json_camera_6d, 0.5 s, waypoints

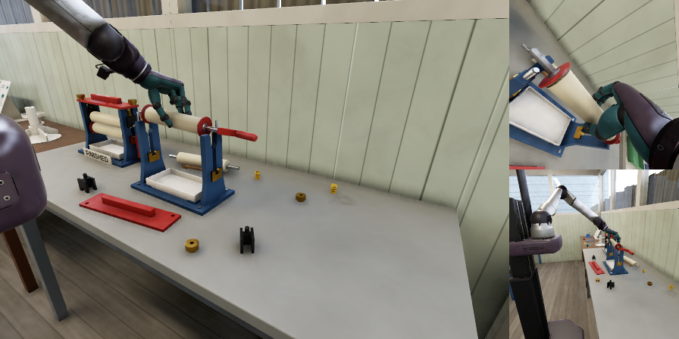R -215 -137 739, 33 91 27, 51 -41 76, 37, tips 15 21 124, 23 72 125, 6 74 125, -10 42 56, -22 41 51. Base. Camera 397, 2 -92 -40
{"arm": {"position": [-0.215, -0.137, 0.739], "rotation": [-0.795, 0.111, 0.596, 0.510, -0.408, 0.757], "gripper": 0.037, "thumb": [0.015, 0.021, 0.124], "index": [0.023, 0.072, 0.125], "middle": [0.006, 0.074, 0.125], "ring": [-0.010, 0.042, 0.056], "little": [-0.022, 0.041, 0.051]}, "base": [0.000, 0.000, 0.000]}

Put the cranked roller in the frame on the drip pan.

{"arm": {"position": [-0.215, -0.131, 0.742], "rotation": [-0.796, 0.111, 0.595, 0.509, -0.410, 0.757], "gripper": 0.022, "thumb": [0.015, 0.051, 0.115], "index": [0.022, 0.057, 0.121], "middle": [0.005, 0.059, 0.120], "ring": [-0.011, 0.042, 0.056], "little": [-0.021, 0.041, 0.051]}, "base": [0.000, 0.000, 0.000]}
